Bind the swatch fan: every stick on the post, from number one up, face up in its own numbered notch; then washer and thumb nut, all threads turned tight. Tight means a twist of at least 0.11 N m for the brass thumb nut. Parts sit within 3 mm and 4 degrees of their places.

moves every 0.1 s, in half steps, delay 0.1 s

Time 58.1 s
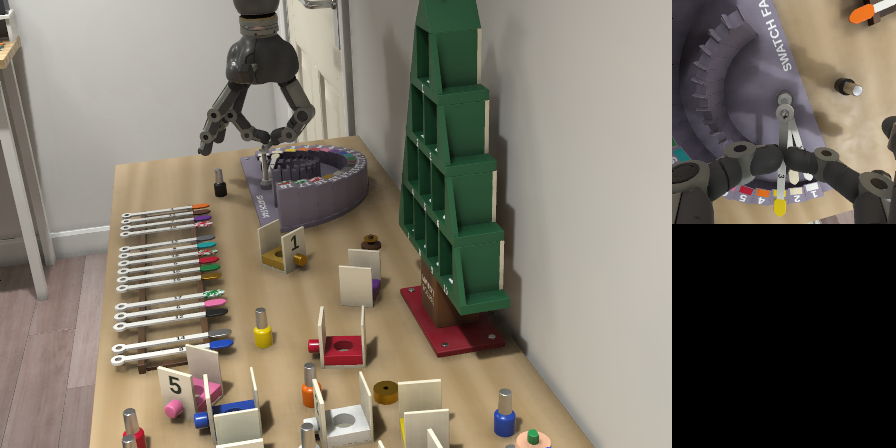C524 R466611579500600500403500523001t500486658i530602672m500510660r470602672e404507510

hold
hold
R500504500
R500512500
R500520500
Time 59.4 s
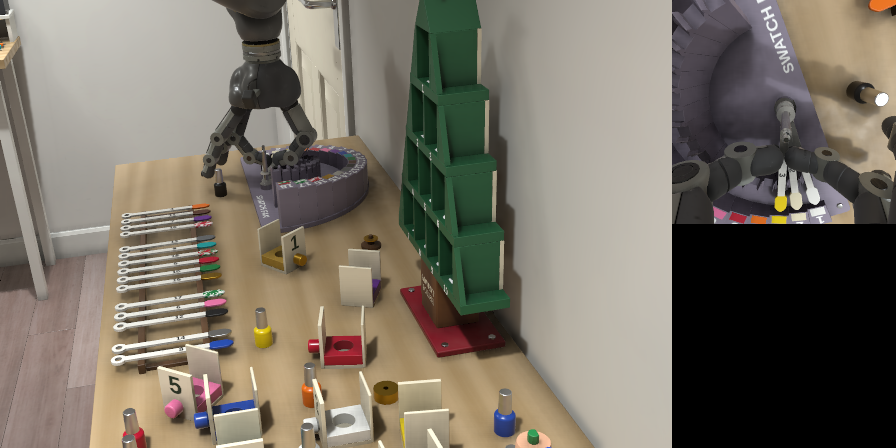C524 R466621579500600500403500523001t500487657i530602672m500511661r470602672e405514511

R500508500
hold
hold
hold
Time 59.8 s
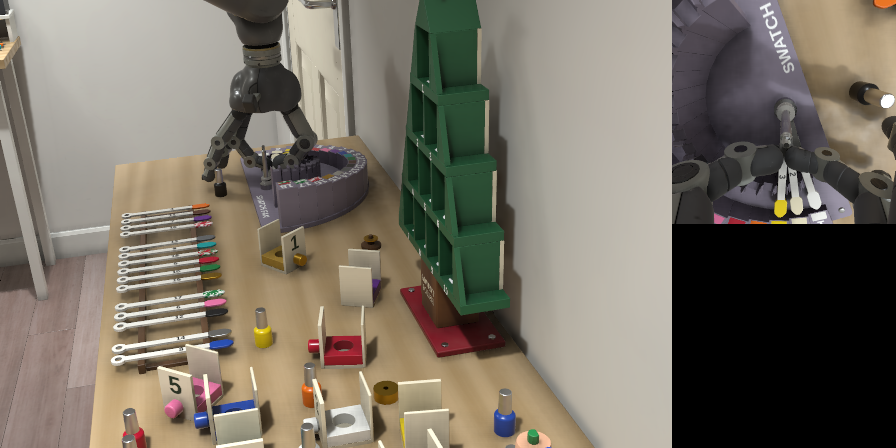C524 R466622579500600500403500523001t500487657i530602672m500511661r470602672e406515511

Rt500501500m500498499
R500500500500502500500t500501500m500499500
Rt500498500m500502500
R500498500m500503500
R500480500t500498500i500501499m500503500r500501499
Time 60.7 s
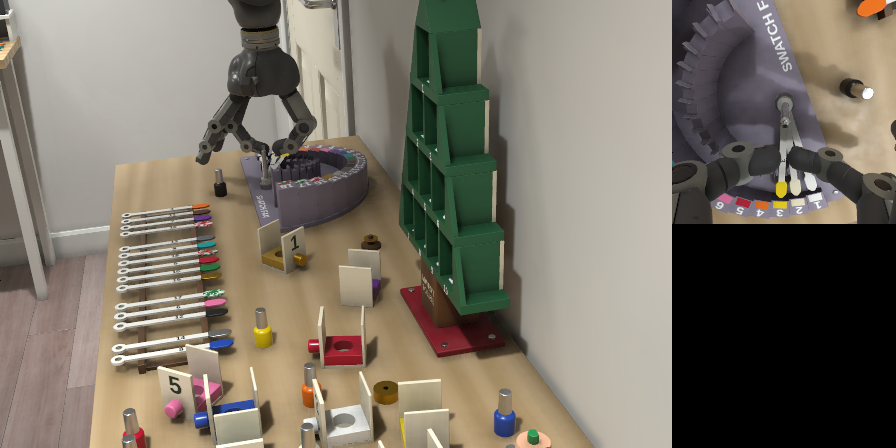C524 R466610579500600501403500524006t500485658i530613666m500514661r470616664e404504510

R466464475499526501500i500509493r500506495
R448484461497538500500r500504496e452426498
R437494453500546500500e443422498
R427498445500554500500
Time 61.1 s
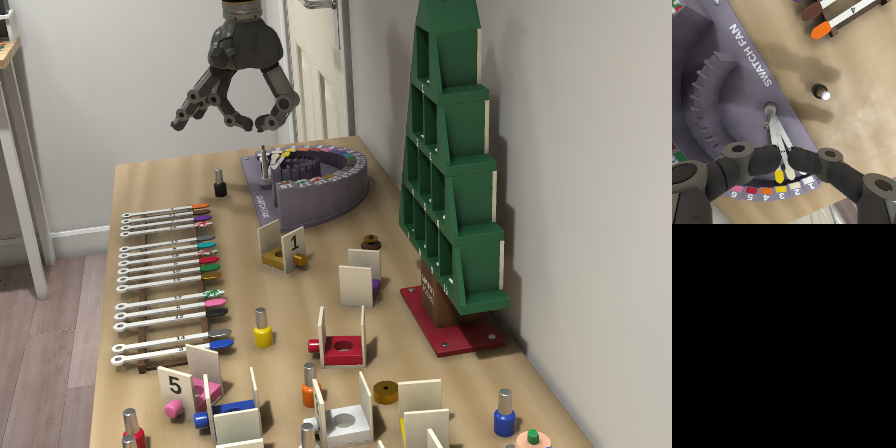C524 R457603573500600500411500546005t500485657i530623658m500513660r470623658e394487509

R416498436499564501500i500501499r500501499
R406502429499570501500
R402510427499572501500r500501500
R403524429499568501500e428458496
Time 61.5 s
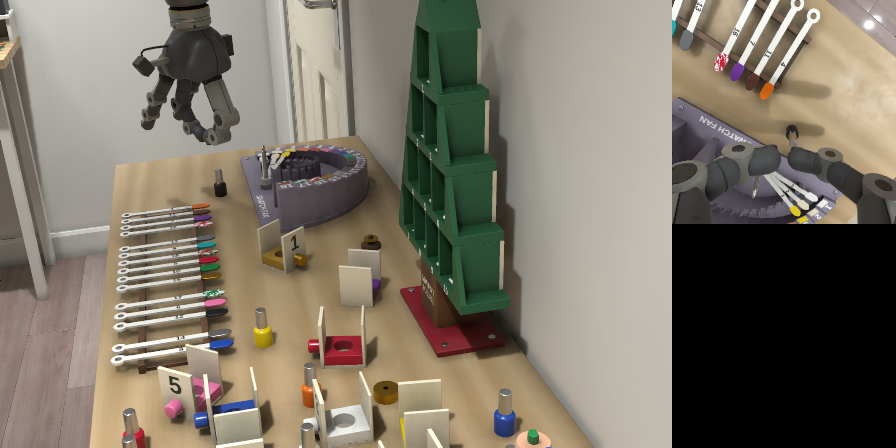C524 R440603561500600501439499579005t500485657i530624657m500513660r470624657e383474506

R426554444499554501500
R449578463499538501500
R474576478497520503500
R489556491499506501500
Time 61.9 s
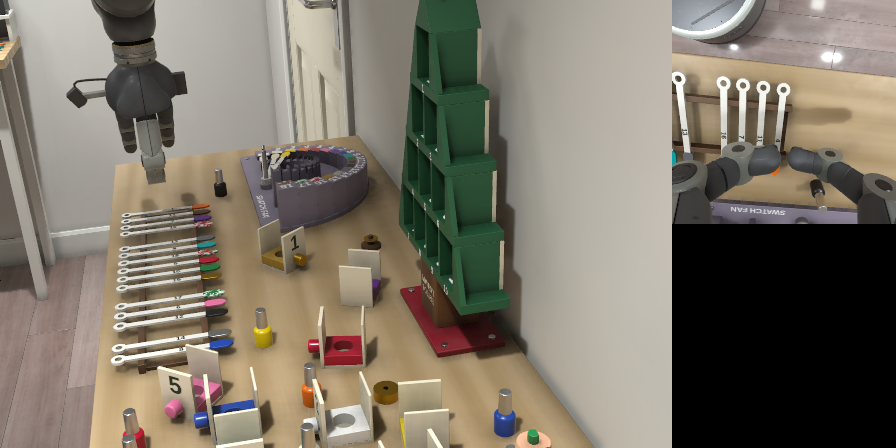C524 R424614548500600501477499597005t500485657i530624657m500513660r470625657e373470507

R499526499
R500508500
hold
hold
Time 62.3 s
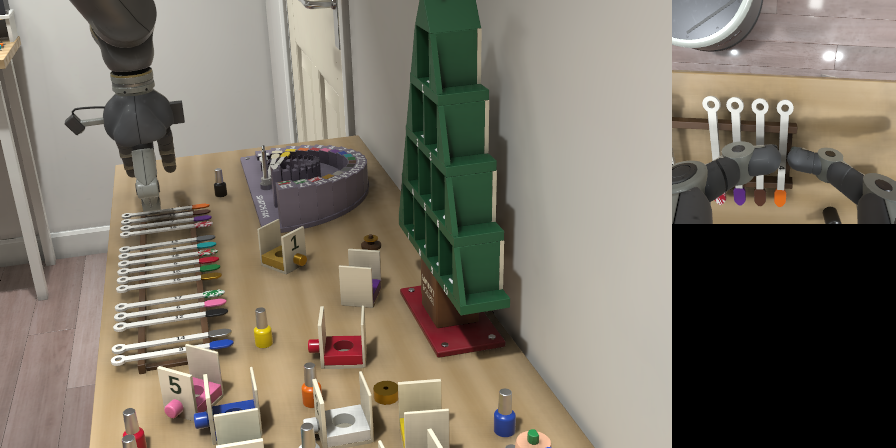C524 R422622547500600500480500598005t500485657i530624657m500514660r470625657e374475510

R500506500
R500514500503500500500
R500514500
R500510500
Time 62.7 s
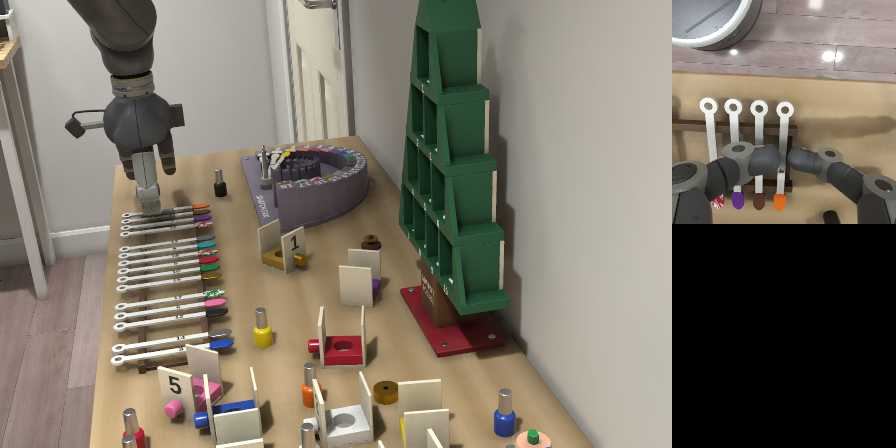C524 R422623547500600501480499598005t500485657i530624657m500514660r470625657e375475510

hold
hold
hold
Rt500504500m500496500
Rm500495500
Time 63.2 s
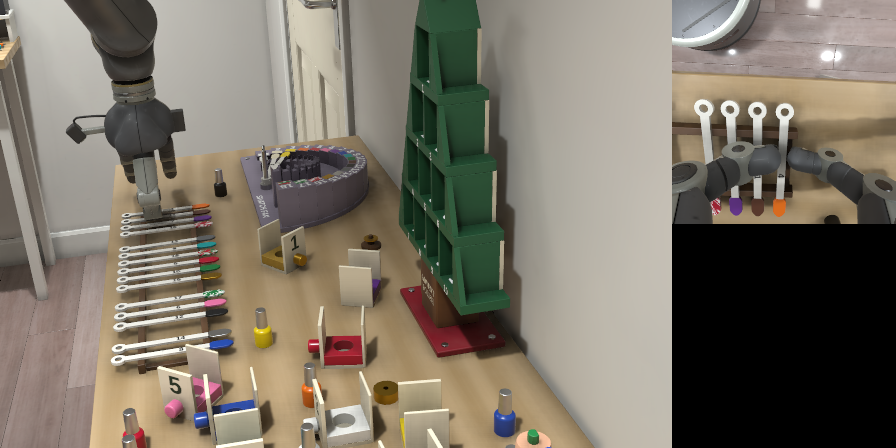C524 R422625547500600501480499598005t500485657i530624657m500513660r470625657e376476510

Rt500504500m500495500
Rt500499500m500499499
Rt500500499i500498502r500499501
R500494500i500497503r500498502
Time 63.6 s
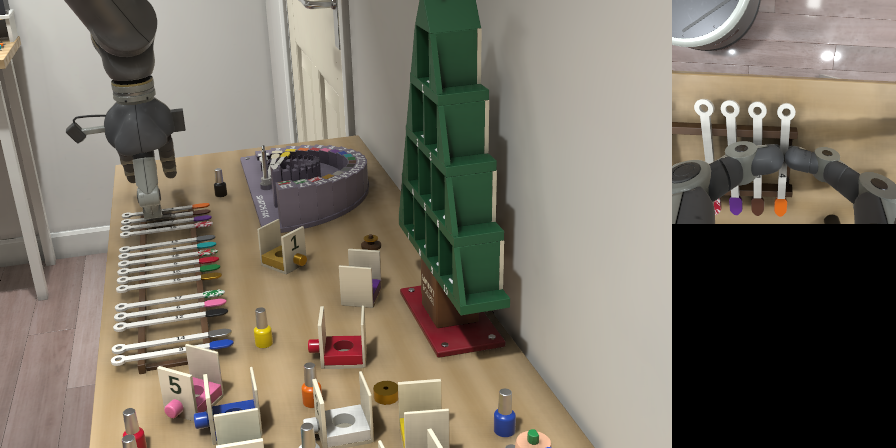C524 R422624547500600502480498598001t500487658i530624657m500511661r470625657e376476510

R500486500i500496503m500498499
R499474499r500498502
R499468499t500501500i500498501
R500478500i500499501
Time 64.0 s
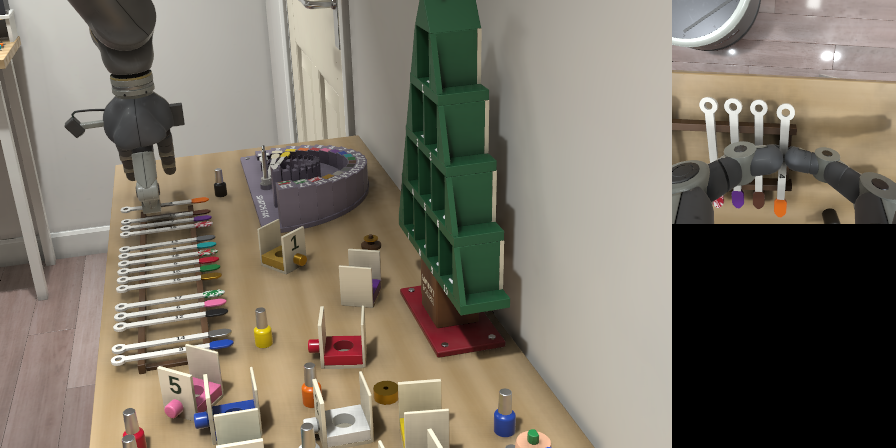C524 R422621547500600502480498598001t500487658i530620661m500511660r470623659e375474509

Rm500499500
hold
hold
R506478503500498500500m500497499
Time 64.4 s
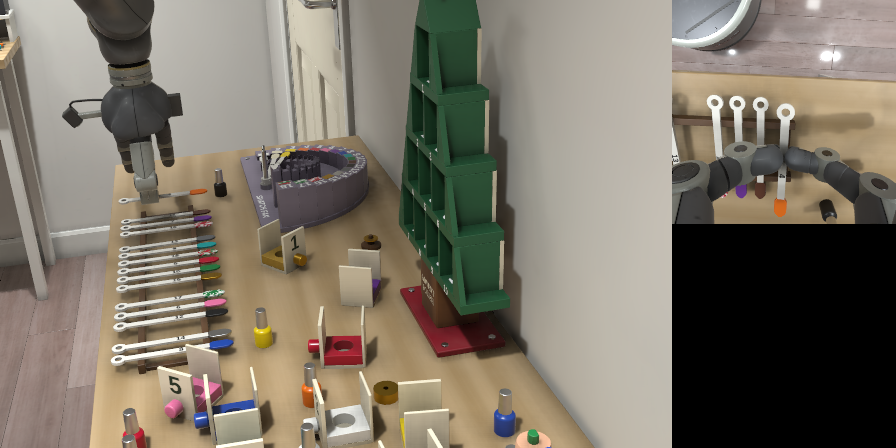C524 R422619547500600502480498598001t500487658i530619661m500511660r470622659e374472508

R515454510500492500500t500502499i500496503m500496498r500497502e490482490
R533430524499480501500i500493505r500495504
R553422536499468501500t500503498i500492506r500495504
R576442549499456499500i500492505r500492506
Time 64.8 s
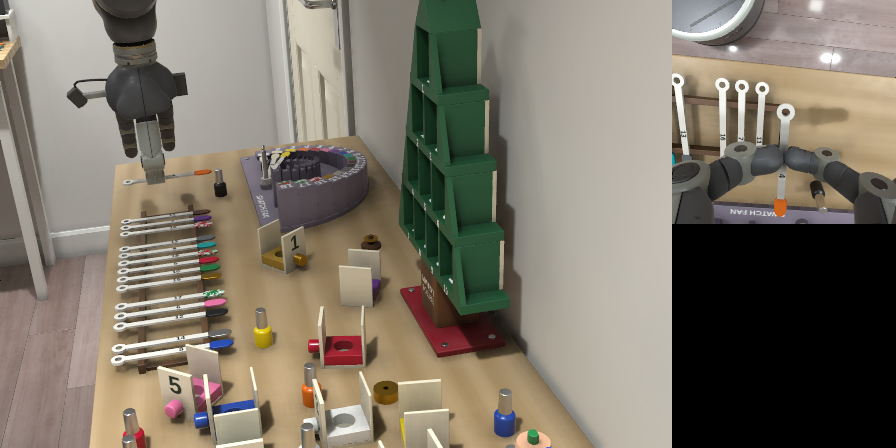C524 R427607551500600501469499595001t500487658i530615665m500511660r470618662e375468505

R588470560499448499500i500493504
R592490567499444501500i500495503e566562518
R594498566500444500500r500496502
R586502560501448499500
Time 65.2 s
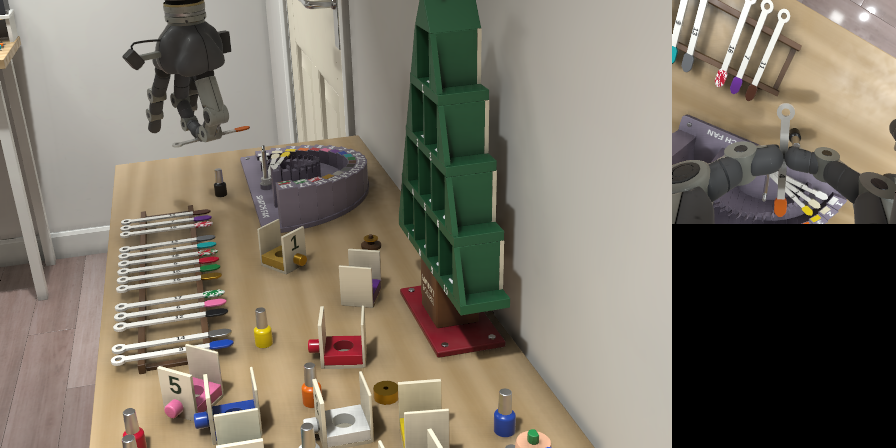C524 R447601564499600500434500575001t500487658i530607670m500511661r470611668e389480508

R579500555501452499500i500499501r500497502
R569506548501458499500r500496502
R559516540501466499500
R541522530501476499500
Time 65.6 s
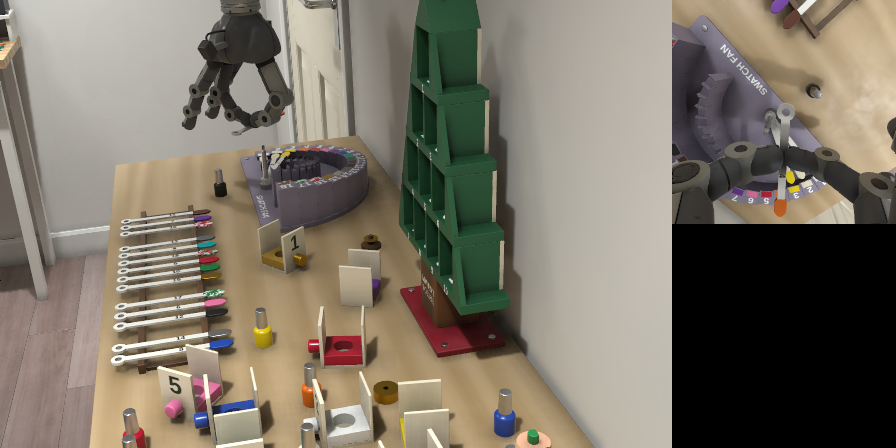C524 R463602576499600499412500548001t500487658i530606671m500511661r470606670e402500510

R522522518501486499500
R508518509
R503516503
R501514501
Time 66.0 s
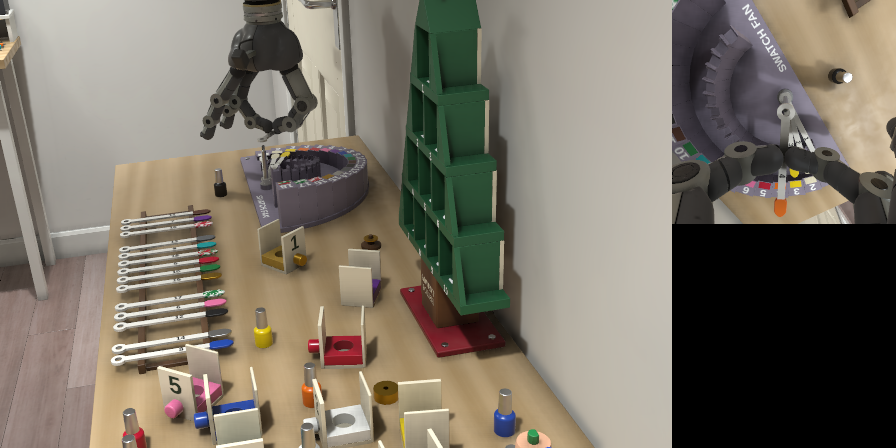C524 R468606579500600499408500539001t500487658i530606671m500511661r470605671e405507510

R500510500503500500500
R500508500
R500506500501500499500
hold
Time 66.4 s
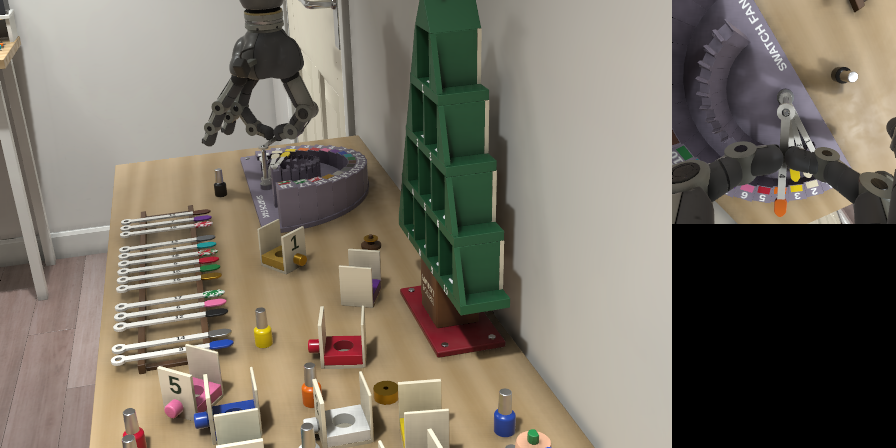C524 R468609579500600500408500539001t500487658i530606671m500511661r470605671e405508510

hold
R500500500
hold
hold
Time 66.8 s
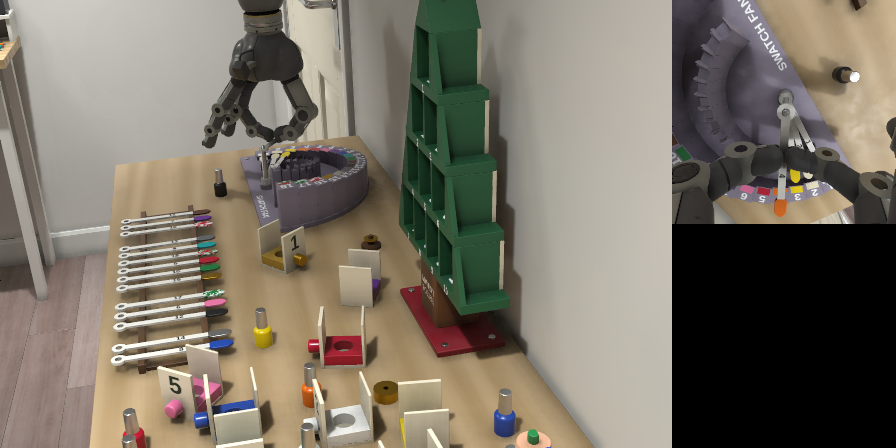C524 R468609579500600500408500539001t500487658i530606671m500511661r470605671e405507510

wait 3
R500502500
R499504499
R499504499
R500504500
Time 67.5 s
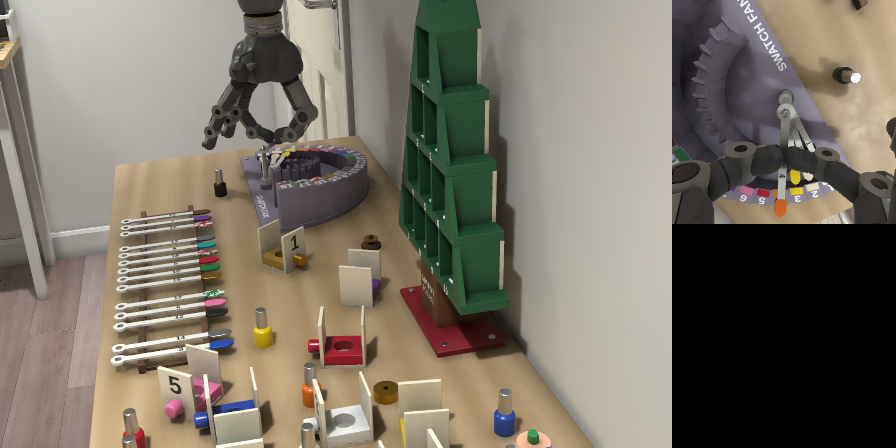C524 R468610579500600500408500539001t500487658i530606671m500511661r470605671e405508510

R500504500
hold
R500502500
hold
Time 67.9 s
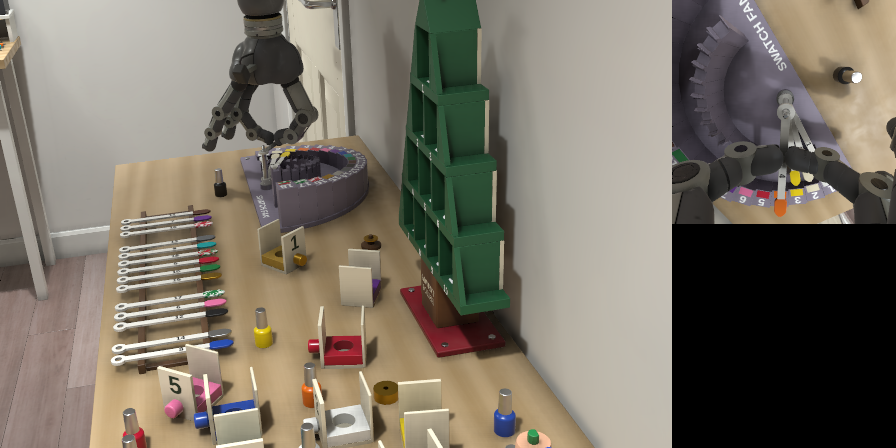C524 R468611579500600500408500539001t500487658i530606671m500511661r470605671e405508510

hold
hold
R501506499
R501512499
R500518500
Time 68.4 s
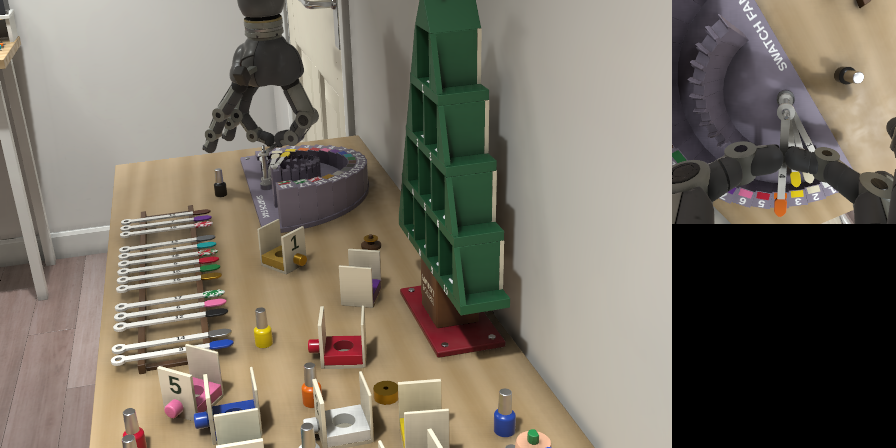C524 R468612579500600500408500539001t500487658i530606671m500511661r470605671e405509510

R500520500
R499522499
R500522500
R500522500
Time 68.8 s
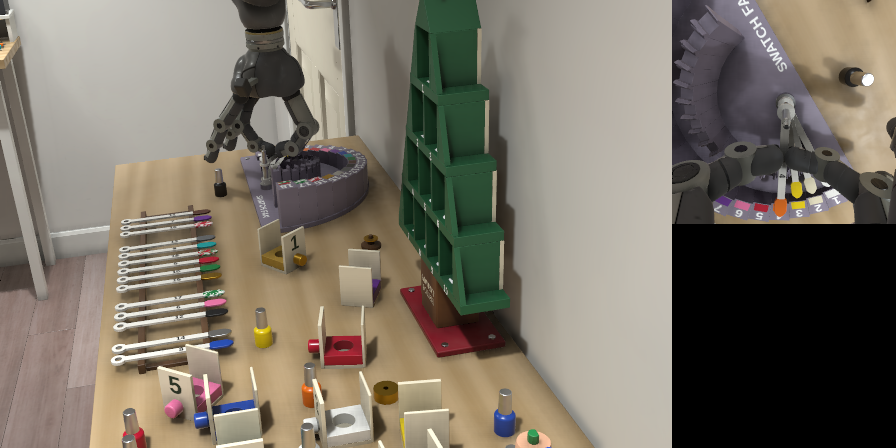C524 R468616579500600500408500539001t500487658i530606671m500511661r470605671e405511510

R500520500
R500512500
R500508500
R500508500
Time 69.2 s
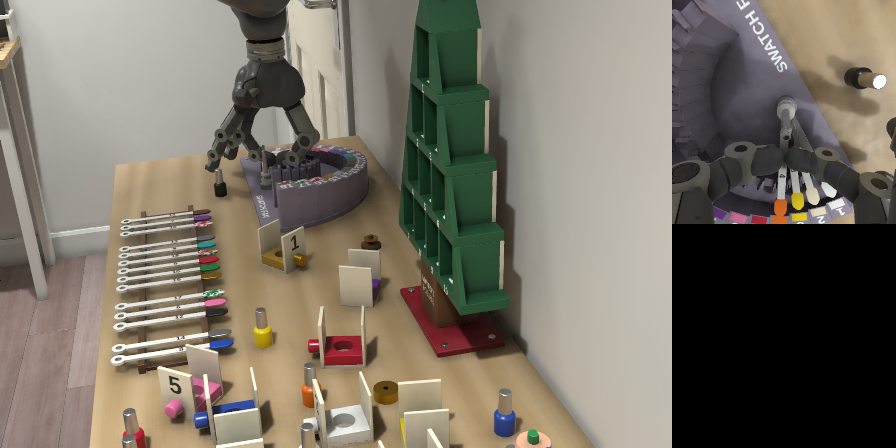C524 R468620579500600500408500539001t500487658i530606671m500511661r470605671e406515511

R500508500
hold
hold
Rt500502499
